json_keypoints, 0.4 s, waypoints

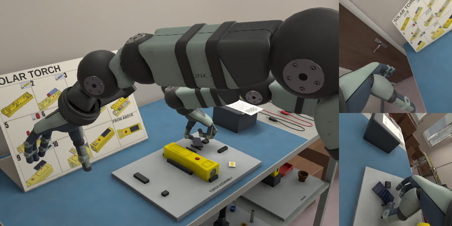R 538 -325 34, 2 7 -100, -90 -44 -5, 23, tips 13 15 90, 14 64 91, 5 37 63, -8 34 56. L 632 203 242, 0 0 -100, -100 0 0, 81, tips 13 10 103, 18 -89 104, 3 -89 105, -11 -90 102. Base. Camera 258 658 602, 33 -84 -43, -93 -38 3
{"right": {"points": [535.2, -333.6, 153.7, 557.4, -315.8, 35.2, 518.9, -334.5, 32.9], "thumb": [13.1, 14.7, 90.3], "index": [13.6, 63.7, 91.0], "middle": [5.1, 36.7, 62.7], "ring": [-8.3, 33.7, 55.7]}, "left": {"points": [632.7, 202.7, 362.4, 582.2, 202.8, 242.4, 682.8, 202.8, 242.3], "thumb": [12.6, 10.3, 103.3], "index": [17.8, -89.0, 104.3], "middle": [3.4, -89.5, 105.3], "ring": [-10.6, -90.1, 102.1]}, "base": [0.0, 0.0, 0.000]}

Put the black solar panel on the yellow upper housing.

{"right": {"points": [535.7, -329.2, 136.4, 557.9, -311.3, 17.9, 519.7, -330.0, 15.6], "thumb": [13.2, 16.1, 90.3], "index": [13.6, 62.3, 91.0], "middle": [5.9, 36.7, 62.3], "ring": [-8.3, 33.7, 55.9]}, "left": {"points": [633.1, 202.8, 362.2, 582.4, 202.8, 242.3, 683.0, 202.8, 242.1]}, "base": [0.1, 0.0, 0.000]}
